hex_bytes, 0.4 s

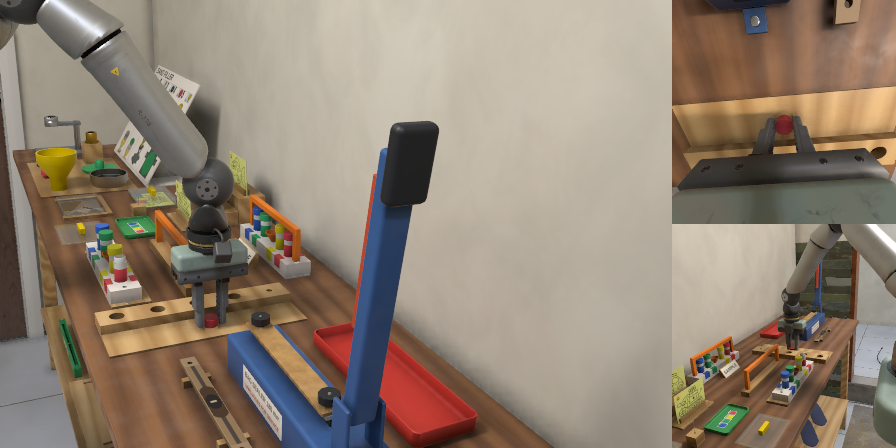R -178 518 1012, 0 100 0, -89 0 -46, 25. Base. Camera 537, 2 33 94, 100 -5 0

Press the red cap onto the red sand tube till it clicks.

7F0805775800800800FFF800800800
